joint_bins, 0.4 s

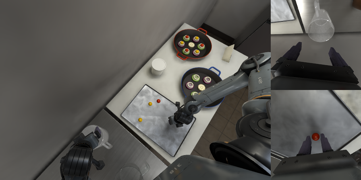R joints 41 68 -113 121 -28 -45 -36, 144 -303 1040, 0 0 -100, -42 -91 0, 34. L joints -19 -9 -7 144 -49 -105 46, 335 144 1291, 42 0 -91, 0 100 0, 94. Torso joints 786. Base. Head -35 69. Camera 206 -32 1894, 30 -21 -93, -57 -82 0

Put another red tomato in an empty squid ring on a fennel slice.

125 123 127 120 133 130 124 86 128 128 128 128 128 128 128 255 128 128 128 128 128 128
